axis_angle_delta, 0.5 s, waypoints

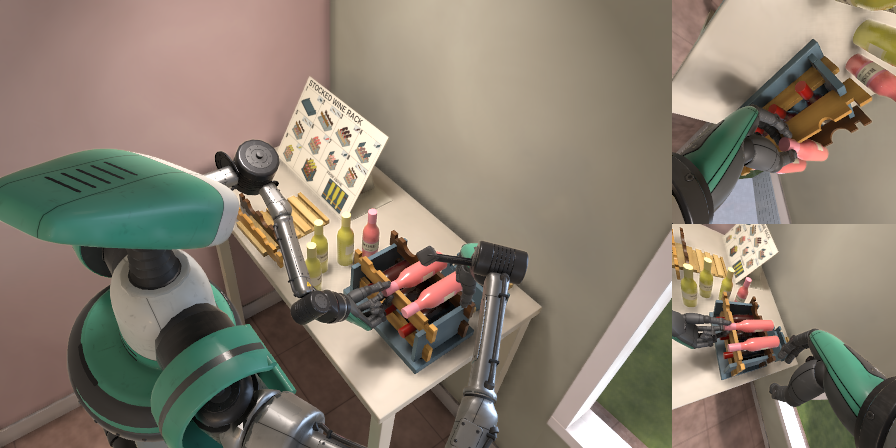R 481 -225 333, 0 0 -100, 70 71 0, 41, tips 15 18 124, 24 75 125, 7 75 125, -10 40 66, -21 39 60. L 459 -43 153, 100 -6 6, -6 4 100, 16, tips 19 -33 125, 24 -66 125, 4 -63 124, -10 -40 66, -21 -39 60. Base. Camera -63 -580 1093, 41 58 -70, 82 -58 1

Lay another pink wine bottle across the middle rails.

right position: 0.0 0.0 0.0; gripper: 4.1; thumb: 0.0 0.0 0.0; index: 0.0 0.0 0.0; middle: -0.1 0.0 0.0; little: 0.0 0.0 0.0
left position: 0.0 0.1 -0.1; rotation: -0.15 -0.65 -0.75 0.1; gripper: 4.0; thumb: -0.2 1.6 -0.1; index: 0.0 -1.0 0.0; middle: 0.0 -1.2 0.1; ring: 0.0 0.0 0.0; little: 0.0 0.0 0.0
base: 0.0 0.0 0.0
